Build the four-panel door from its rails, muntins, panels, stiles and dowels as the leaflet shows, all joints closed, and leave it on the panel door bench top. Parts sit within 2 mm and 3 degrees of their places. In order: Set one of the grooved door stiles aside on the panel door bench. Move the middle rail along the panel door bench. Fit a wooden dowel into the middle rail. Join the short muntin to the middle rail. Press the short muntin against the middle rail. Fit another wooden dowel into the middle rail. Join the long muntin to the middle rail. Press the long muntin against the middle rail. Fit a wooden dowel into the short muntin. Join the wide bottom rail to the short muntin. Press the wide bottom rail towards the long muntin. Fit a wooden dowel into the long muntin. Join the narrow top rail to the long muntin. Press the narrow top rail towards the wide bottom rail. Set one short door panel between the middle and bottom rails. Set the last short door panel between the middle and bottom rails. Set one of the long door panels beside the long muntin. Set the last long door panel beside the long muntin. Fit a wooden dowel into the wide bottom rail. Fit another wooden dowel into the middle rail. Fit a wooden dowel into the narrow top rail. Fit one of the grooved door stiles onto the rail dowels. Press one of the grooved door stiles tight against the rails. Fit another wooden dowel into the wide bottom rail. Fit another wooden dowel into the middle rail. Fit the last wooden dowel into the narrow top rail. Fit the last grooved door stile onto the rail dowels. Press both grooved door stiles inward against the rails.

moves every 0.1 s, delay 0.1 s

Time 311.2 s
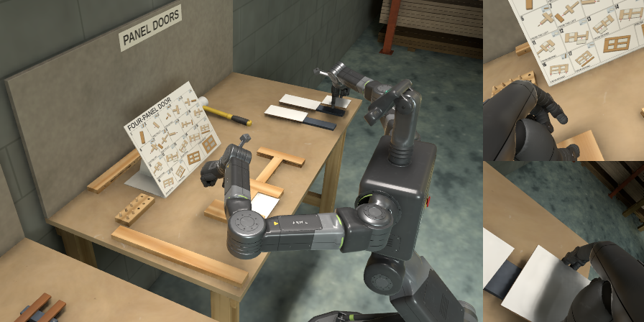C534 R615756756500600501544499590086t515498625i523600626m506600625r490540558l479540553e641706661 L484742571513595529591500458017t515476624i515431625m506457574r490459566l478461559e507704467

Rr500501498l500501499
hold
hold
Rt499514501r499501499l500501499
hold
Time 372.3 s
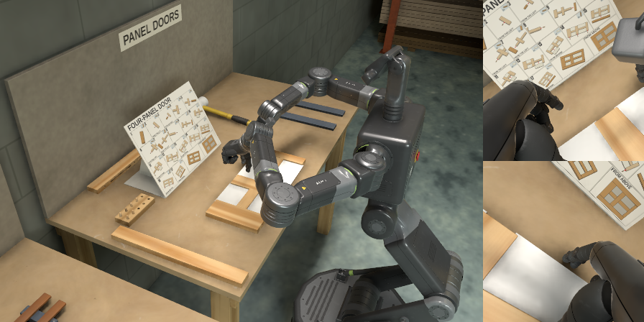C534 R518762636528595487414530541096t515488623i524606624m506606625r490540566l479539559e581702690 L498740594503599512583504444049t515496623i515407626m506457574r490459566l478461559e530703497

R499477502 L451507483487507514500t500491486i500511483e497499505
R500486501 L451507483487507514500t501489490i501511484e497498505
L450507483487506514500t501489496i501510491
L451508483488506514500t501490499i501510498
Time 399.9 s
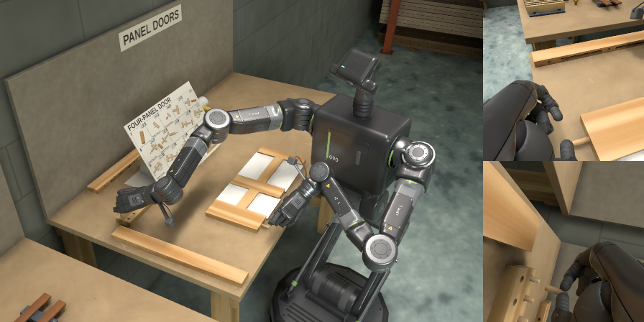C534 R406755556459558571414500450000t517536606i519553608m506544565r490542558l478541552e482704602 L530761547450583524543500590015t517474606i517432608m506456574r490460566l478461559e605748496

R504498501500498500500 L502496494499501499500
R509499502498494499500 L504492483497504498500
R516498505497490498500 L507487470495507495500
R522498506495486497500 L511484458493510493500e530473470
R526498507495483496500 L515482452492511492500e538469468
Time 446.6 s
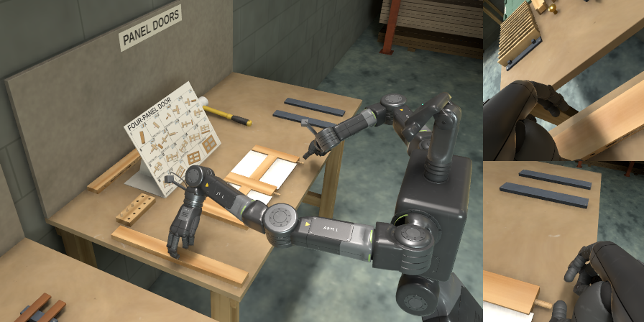C534 R569760643458587525551500586015t517526607i517568608m507544574r490540566l479539559e645708643 L459759513500600500542500591066t516494624i524413625m506413626r490460566l479461559e532714486

hold
R501498498 L501499497
L501499496
hold
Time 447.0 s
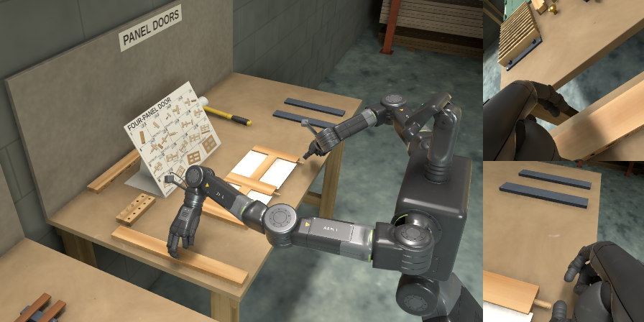C534 R570760643458587525551500586015t517526607i517568608m507544574r490540566l479539559e645708643 L459759513500600500542500591066t516494624i524413625m506413626r490460566l479461559e531714486

hold
hold
L501504499
L501509500
R500499498 L501514500
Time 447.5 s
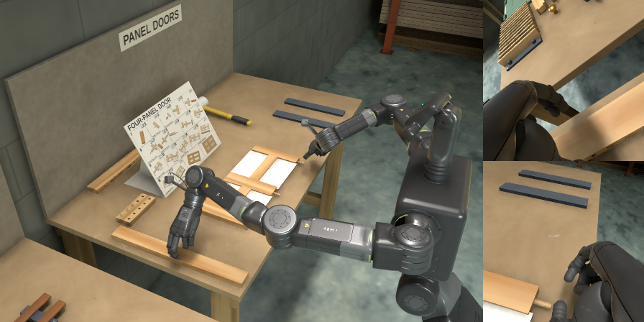C534 R570760643458587525551500586015t517526607i517568608m507544574r490540566l479539559e646708643 L459760512500600500542500591066t516494624i524413625m506413626r490460566l479461559e531715486

L501516500
L501517500
L500515499
L500512499
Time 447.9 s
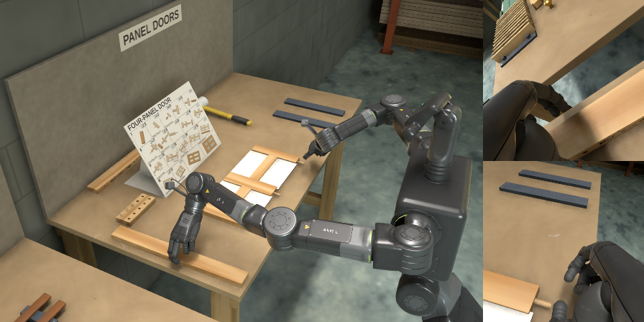C534 R570760643458587525551500586015t517526607i517568608m507544574r490540566l479539559e645708643 L459766513500600500542500591066t516494624i524413625m506413626r490460566l479461559e532717487

L501509498
hold
L501501498
hold
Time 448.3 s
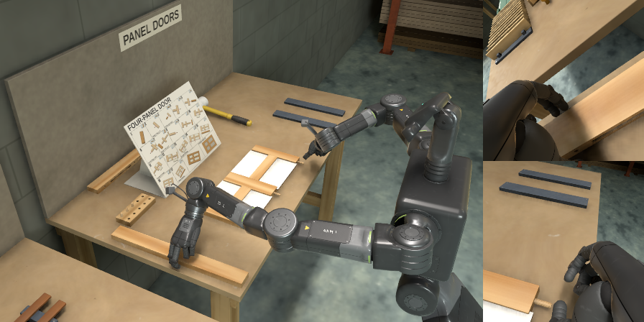C534 R570760643458587525551500586015t517526607i517568608m507544574r490540566l479539559e645708643 L459770513500600500542500591066t516494624i524413625m506413626r490460566l479461559e533719488

Lt499498500i500503500m500503500
Lt499492500i500509500m500508500
Lt500488500i500512500m500512500
Lt500489500i500512500m500512500
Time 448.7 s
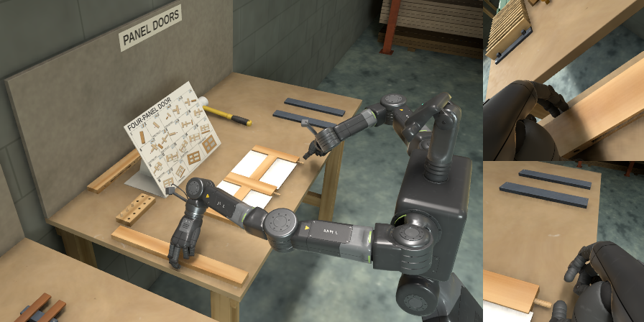C534 R570760643458587525551500586015t517526607i517568608m507544574r490540566l479539559e645708643 L459770513500600500542500591057t515490625i524418625m506418626r490460566l479461559e533719488

Lt500490500i500510500m500511500
Lt500496499i500502500m500502499
Lt501482497i499506499m500506497r500500498l500500498
Lt502470492i498512497m500512495r500500497
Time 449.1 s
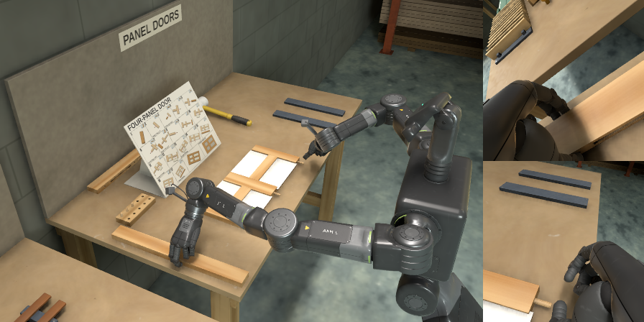C534 R570760643458587525551500586015t517526607i517568608m507544574r490540566l479539559e645708643 L458770513500600500542500591047t515486625i524424626m506424626r490460566l479461559e533719488

L501497498t502467491i498515496m499515495l501500497
L501491498t502466491i499518496m499518495r500500497
L501484498i499518496r500500497l501500497
L501475499
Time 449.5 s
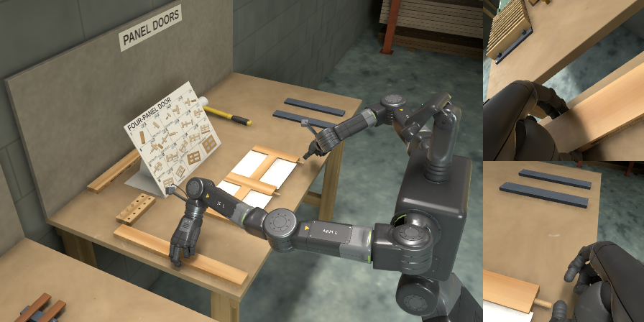C534 R569760643458587525551500586015t517526607i517568608m507544574r490540566l479539559e645708643 L459769513500600500542500591043t515483624i524425625m506424625r491460562l480461556e532718487

L501469499r499500497l500500498
L501466499r499500497l500500498
L501467498e499480501
L501473498e500483501
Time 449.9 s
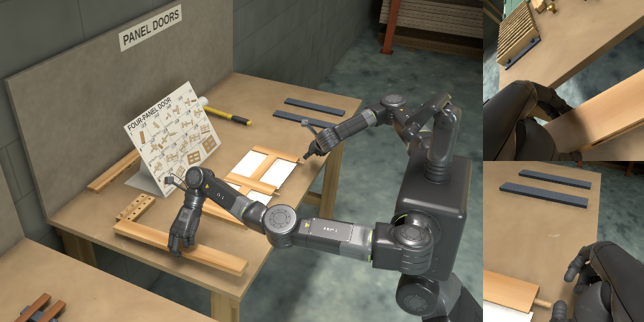C534 R570760643458587525551500586015t517526607i517568608m507544574r490540566l479539559e645708643 L459757513500600500542500591043t515483624i524426625m506425625r490460559l479461553e532712487

L501479498r500499498l500499499e500487502
L501488499
hold
Lr500499499l500499499
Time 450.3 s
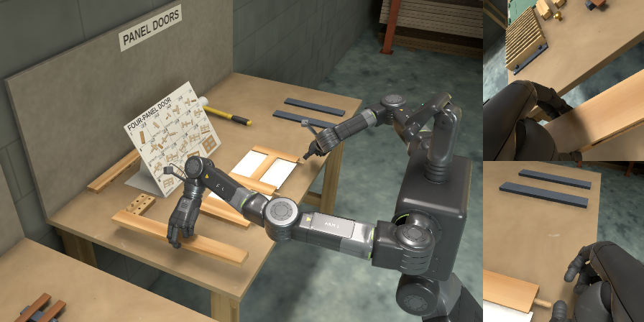C534 R570760643458587525551500586015t517526607i517568608m507544574r490540566l479539559e645708643 L459750513500600500542500591043t515483624i524426625m506425625r490460557l479460552e531708487

hold
hold
Rt500500501i500501502 Lr500498499l500499499
Rt501494508i499508510m499501511
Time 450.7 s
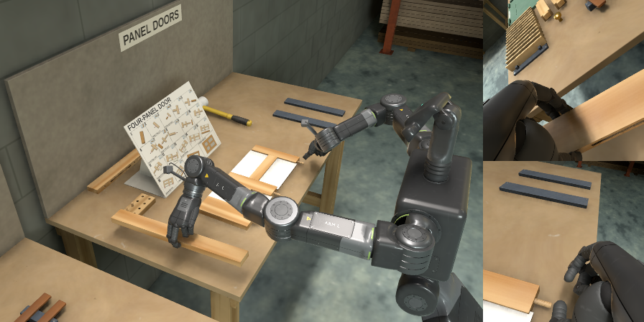C534 R570760643458587525551500586015t517526607i517568608m507544574r490540566l479539559e645708643 L458750513500600500542500591043t515483624i524426625m506425625r490459557l478459551e531708487

Rt500482516i501523517m498513533
Rt499470516i503530514m499543547
Rt500470509i506525506m501557538
Rt498480501i506512500m502548517
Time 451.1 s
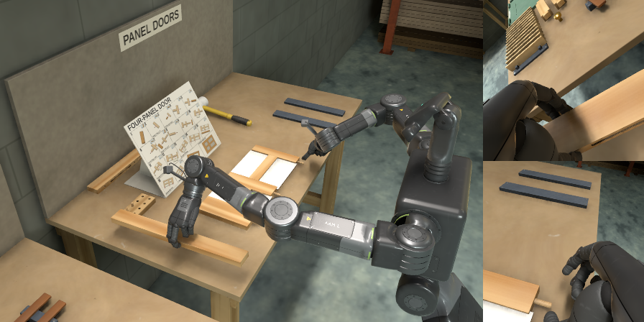C534 R570760643458587525551500586050t517509623i518591625m505556609r490540566l479539559e645708643 L458750513500600500542500591043t515483624i524426625m506425625r490457556l478458551e531708487

Rt498491498i504506498m501523501
Rt498496499i502503499m500509499
hold
Ri500501500
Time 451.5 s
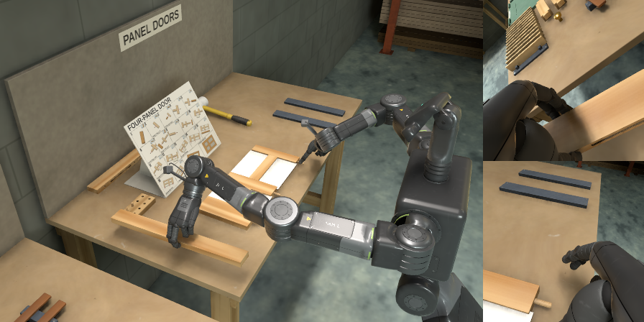C534 R570760643458587525551500586096t515489623i524605624m506604625r490540566l479539559e645708643 L458750513500600500542500591043t515483624i524426625m506425625r490457556l478458551e531708487

Rm500501500
L503497498500503500500
L506495498500507500500
L509494496501511500500
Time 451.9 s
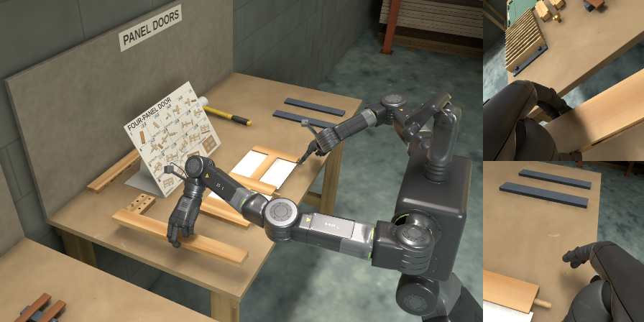C534 R570760643458587525551500586096t515488623i524606624m506606625r490540566l479539559e645708643 L459750513500600499544500590043t515483624i524426625m506425625r490457556l478458551e531709486

L512492495501515500500
L515491494500519500500
L516490495500520500500
L517490495501520500500
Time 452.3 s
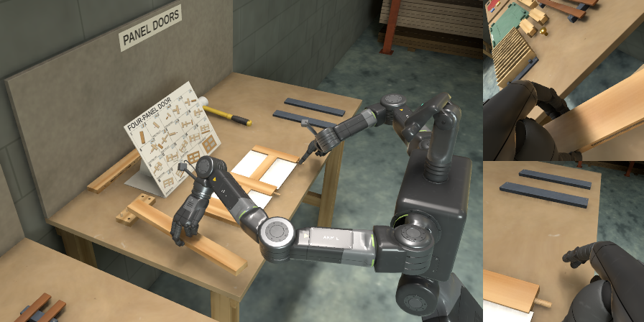C534 R569760643458587525551500586096t515488623i524606624m506606625r490540566l479539559e645708643 L465747511500600499566501575043t515483624i524426625m506425625r490457556l478458551e527713467

L516490496501520499500
L516489496500521499500
L515489496500521500500
L516490495500520500500e501498473
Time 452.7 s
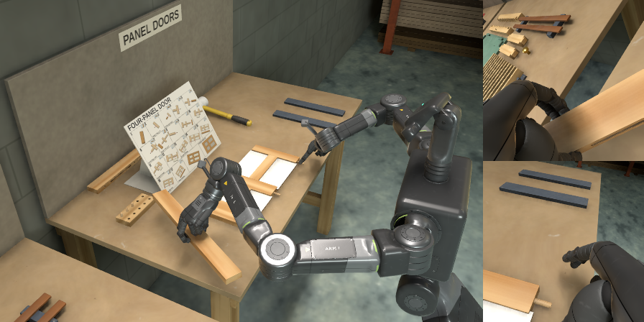C534 R569760643458587525551500586096t515488623i524606624m506606625r490540566l479539559e645708643 L470743510500600500583500556043t515483624i524426625m506425625r490457556l478458551e527714458

L516490495500520500500e502497473
L516490496501520500500e503497474
L515489496501520500500
L515490495500520499500
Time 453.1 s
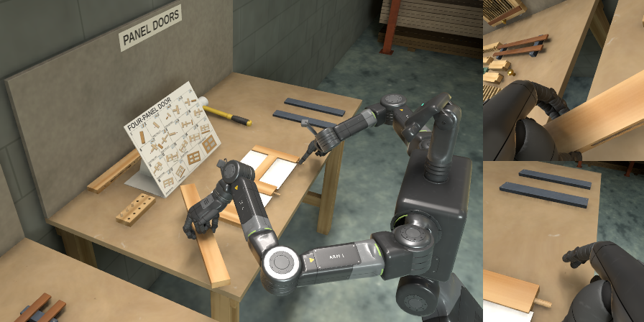C534 R569760643458587525551500586096t515488623i524606624m506606625r490540566l479539559e645708643 L476740509500600500595500531043t515483624i524426625m506425625r490457556l478458551e528713446

L516490495500521500500
L516490496501520500500
L516490496501520500500
L516488495500520500500
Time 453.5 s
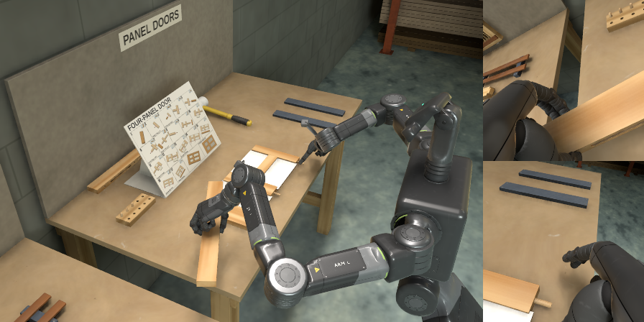C534 R569760643458587525551500586096t515488623i524606624m506606625r490540566l479539559e645708643 L483736507500600500600500498043t515483624i524426625m506425625r490457556l478458551e531713435

L516485495500519500500
L516478494500515500500
L518468493500510499500
R501493499 L519457492500505499500
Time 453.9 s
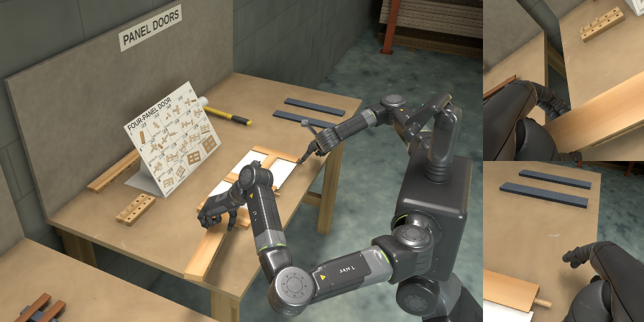C534 R569760643458587525551500586096t515488623i524606624m506606625r490540566l479539559e645708643 L490728505500600499597500477043t515483624i524426625m506425625r490457556l478458551e533710429

R500484499499500500500 L520448491501502500500e501476497
R497478497497499498500t500510501i500492501m500494500 L520446490501501500500
R493478493494498495500t500516501i500486501m500489500 L520445490e502467501
R487485487491497493500t500515501i500486501m500488500 L516454495501502500500e502471502
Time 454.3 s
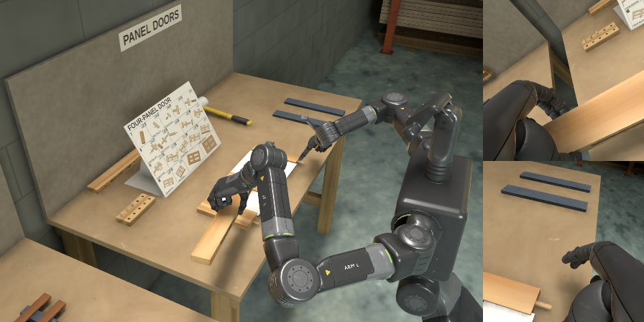C534 R569754642459588522550501586094t515493624i524601625m506603625r490540566l479539559e645706643 L497710502500600500597500475043t515483624i524426625m506425625r490457556l478458551e533703428

R482494482487496491500t500505500i500496500m500489500 L511467502503505501500e502481501
R484501483488496492500t500502500i500497500m500495500 L505483505503506501500e501493500
R492500490t500503500i500500499m501500500 L502491503
Rt500508500i500497500m500499500r500500498l500501499
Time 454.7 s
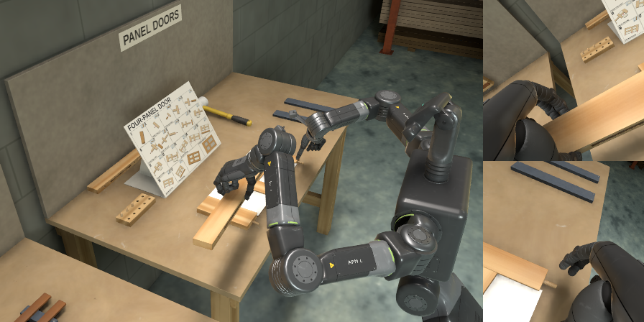C534 R563752635469595507546509588072t515504624i524590625m506591625r490540566l479539559e637703641 L500699503498600503595503469043t515483624i524426625m506425625r490457556l478458551e534695429

Rt500501500i501500500m500499500r499500500l500500501
Rt500498500i500499500m500497500 L502498500
Rr500500501
R500499500m500499500
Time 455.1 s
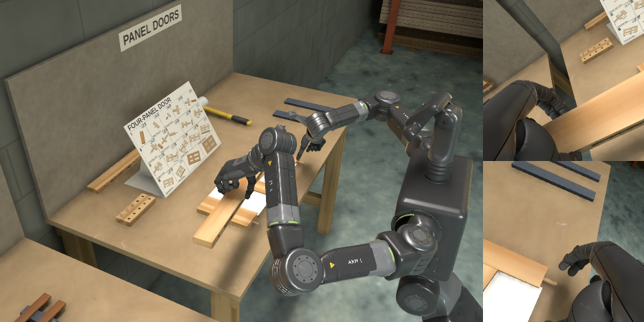C534 R563752635469595507546509588069t515505624i524590625m506590625r490540566l478539560e637703641 L501699503498600503595503469043t515483624i524426625m506425625r490457556l478458551e534695429

L500499500
L501499501
hold
hold
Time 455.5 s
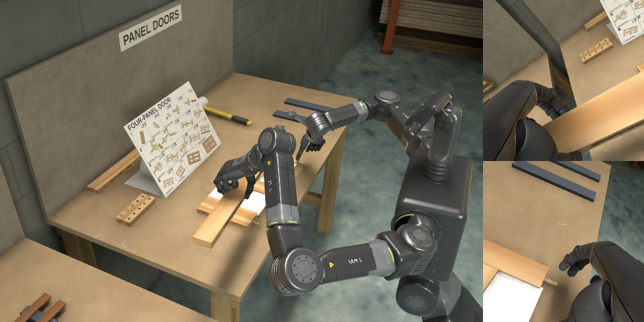C534 R563752635469595507546509588070t515504624i524589625m506589625r490540566l478539560e637703641 L500699504498600503595502469043t515483624i524426625m506425625r490457556l478458551e534695429

hold
R492500489493497497500 L498506511505506501500
R484502478487494494500 L495513522509513502500
R479501471483493492500 L494518528510516504500
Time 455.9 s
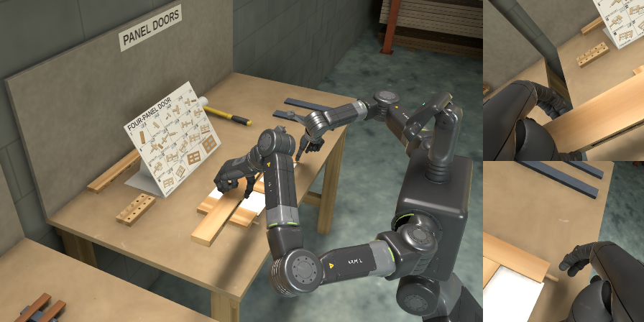C534 R561753632471596500544513589070t515504624i524589625m506589625r490540566l478539560e636703641 L500701507498600507593505464043t515483624i524426625m506425625r490457556l478458551e534696429

R479500469483493493500 L495518528511516505500
R480497468482493494500e477494492 L497516527512516505500
R482496466482492495500e478489491 L500515526513516506500
R482493465482492496500e477491490 L502513524514515507500
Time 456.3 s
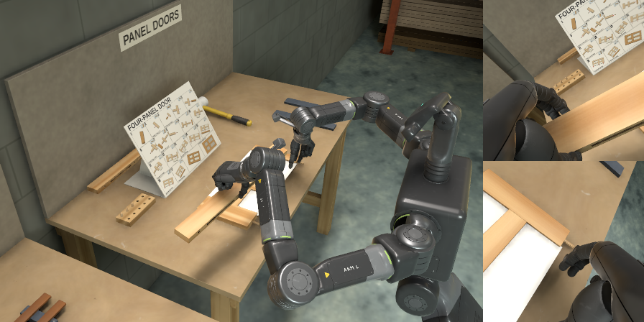C534 R553753618482595474538531587070t515504624i524589625m506589625r490540566l478539560e626703638 L497708519495597523582517445043t515483624i524426625m506425625r490457556l478458551e533705428

R482492464482492497500e478497490 L503512523514514507500
R482491464482492498500 L503512521514514507500
R482490464482492499500 L504510520514513507500
R483488463481492499500 L507508517514512508500
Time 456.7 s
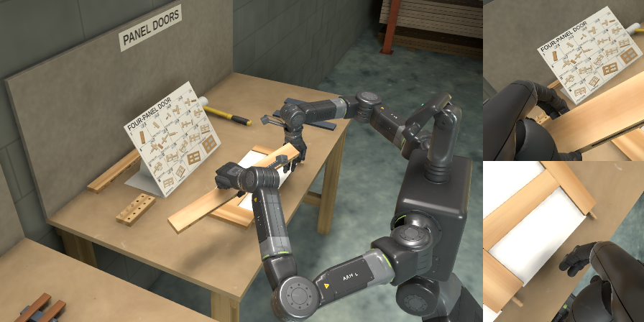C534 R546750602491586450530550581070t515504624i524589625m506589625r490540566l478539560e617701634 L497714529492591542567536435043t515483624i524426625m506425625r490457556l478458551e535714425

R484486463481493500500 L509506515515512508500t504467490m500517495
R484484464482493501500 L510505512515511509500
R485483464482492501500 L510505510516510509500
R485481464482492501500 L511502508516509509500
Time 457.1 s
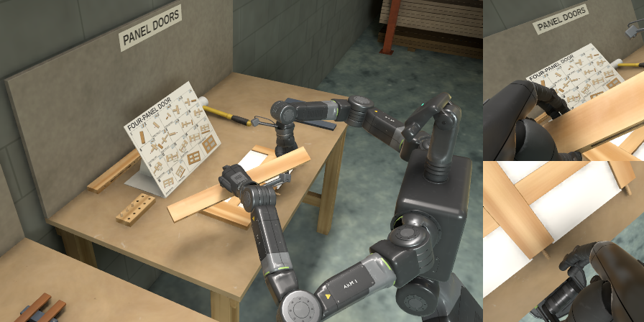C534 R539744586498570429522570568070t515504624i524589625m506589625r490540566l478539560e609703629 L500717536490579560551556435043t515483624i524426625m507425625r490457556l478458551e538722422

R486481465481493502500 L512501506516508509500e509514490
R486479465481493503500 L514500503516508509500
R488478467482493503500e484502487 L515500501517507509500
R489477469483494503500 L515498498516506509500
